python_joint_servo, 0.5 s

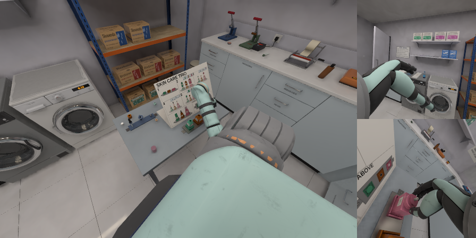R joints 4 21 35 99 30 -139 128, 249 -597 88, 0 0 -100, -50 -87 0, 20, tips 6 23 103, 20 58 105, 6 54 104. L joints -45 55 69 130 118 -45 49, 283 453 471, 65 -61 -46, -76 -51 -40, 81, tips 13 10 103, 18 -89 104, 3 -89 105. Torso joints 409. Base. Head -49 51. Camera 42 -57 656, 41 -47 -78, -75 -66 0
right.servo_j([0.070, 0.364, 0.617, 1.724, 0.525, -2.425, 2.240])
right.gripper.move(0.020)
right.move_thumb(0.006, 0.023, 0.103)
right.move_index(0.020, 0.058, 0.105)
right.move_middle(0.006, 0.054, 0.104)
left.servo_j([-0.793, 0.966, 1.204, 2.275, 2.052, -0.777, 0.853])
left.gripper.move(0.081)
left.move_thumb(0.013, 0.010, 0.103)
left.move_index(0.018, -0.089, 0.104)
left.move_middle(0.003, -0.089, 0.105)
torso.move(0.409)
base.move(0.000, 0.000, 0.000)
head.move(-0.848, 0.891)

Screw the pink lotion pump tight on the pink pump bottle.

right.servo_j([0.082, 0.361, 0.623, 1.719, 0.521, -2.435, 2.247])
right.gripper.move(0.026)
right.move_thumb(0.005, 0.021, 0.103)
right.move_index(0.022, 0.060, 0.106)
right.move_middle(0.005, 0.059, 0.105)
left.servo_j([-0.792, 0.966, 1.203, 2.274, 2.052, -0.777, 0.852])
head.move(-0.847, 0.891)
